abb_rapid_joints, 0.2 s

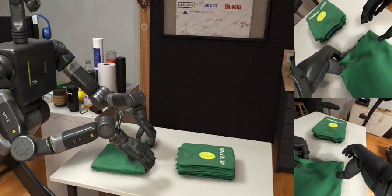R joints 35 15 -27 83 30 -64 34, 585 -85 867, 0 42 -91, 100 -1 0, 69, tips 15 5 124, 21 89 125, 4 89 125, -13 89 121, -28 92 108. L joints 43 9 -38 77 26 -87 37, 534 61 842, -30 -12 -94, -95 1 31, 3, tips 17 -42 122, 21 -61 125, 4 -60 125, -13 -55 122, -28 -57 109. Torso joints 336. Base. Camera 977 -1196 1531, -30 90 -32, 95 32 0
T_ROB_R: MoveAbsJ [35.2,14.6,-27.3,82.9,30.0,-64.2,34.4], vmax, fine, tool0;
T_ROB_R: g_MoveTo 69.2;
T_ROB_R: Set_thumb [14.9,4.9,124.0];
T_ROB_R: Set_index [21.4,89.2,124.8];
T_ROB_R: Set_middle [4.2,89.0,124.9];
T_ROB_R: Set_ring [-12.6,89.5,121.5];
T_ROB_R: Set_little [-27.9,91.6,108.3];
T_ROB_L: MoveAbsJ [43.1,9.0,-37.6,77.1,25.6,-87.3,37.3], vmax, fine, tool0;
T_ROB_L: g_MoveTo 3.1;
T_ROB_L: Set_thumb [16.6,-42.3,121.9];
T_ROB_L: Set_index [20.6,-60.7,125.3];
T_ROB_L: Set_middle [3.7,-60.1,124.9];
T_ROB_L: Set_ring [-12.7,-55.5,121.8];
T_ROB_L: Set_little [-27.8,-56.7,109.3];
Set_torso [336.4];
Set_base [0.0,0.0,0.0];

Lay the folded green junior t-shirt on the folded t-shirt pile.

T_ROB_R: g_MoveTo 69.1;
T_ROB_R: Set_thumb [15.5,5.2,124.0];
T_ROB_R: Set_index [21.4,89.4,124.8];
T_ROB_R: Set_middle [4.2,89.2,124.9];
T_ROB_R: Set_ring [-12.5,89.7,121.4];
T_ROB_R: Set_little [-27.9,91.8,108.8];
T_ROB_L: MoveAbsJ [43.2,8.9,-37.4,76.9,25.7,-87.3,37.3], vmax, fine, tool0;
T_ROB_L: g_MoveTo 0.0;
T_ROB_L: Set_thumb [18.7,-64.7,111.2];
T_ROB_L: Set_index [19.6,-42.6,119.3];
T_ROB_L: Set_middle [4.7,-52.1,121.9];
T_ROB_L: Set_ring [-12.7,-54.5,121.8];
